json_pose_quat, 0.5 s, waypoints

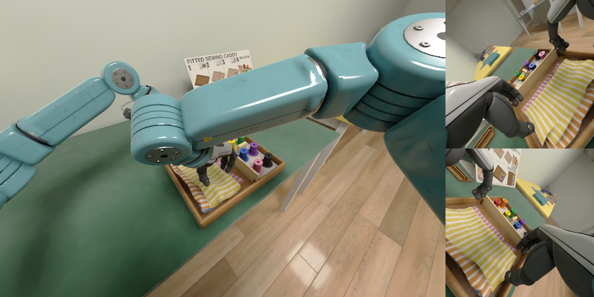R 471 17 894, 1 0 -100, 74 -68 0, 50, tips 15 14 125, 21 79 126, 4 79 126. L 623 132 896, 0 -1 -100, -46 89 -1, 50, tips 15 -14 124, 21 -79 125, 4 -79 125. Base. Head 0 42. Camera 230 0 1197, 74 0 -67, 0 -100 0
{"right": {"position": [0.471, 0.017, 0.894], "rotation": [0.001, 0.915, 0.402, 0.003], "gripper": 0.050, "thumb": [0.015, 0.014, 0.125], "index": [0.021, 0.079, 0.126], "middle": [0.004, 0.079, 0.126]}, "left": {"position": [0.623, 0.132, 0.896], "rotation": [0.002, -0.238, 0.971, -0.003], "gripper": 0.050, "thumb": [0.015, -0.014, 0.124], "index": [0.021, -0.079, 0.125], "middle": [0.004, -0.079, 0.125]}, "base": [0.000, 0.000, 0.000], "head": [0.000, 0.732]}

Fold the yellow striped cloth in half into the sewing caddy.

{"right": {"position": [0.463, 0.028, 0.907], "rotation": [-0.001, 0.916, 0.402, -0.001], "thumb": [0.015, 0.015, 0.124], "index": [0.021, 0.080, 0.126]}, "left": {"position": [0.615, 0.143, 0.908], "rotation": [0.000, -0.237, 0.972, -0.002], "index": [0.021, -0.078, 0.125]}}
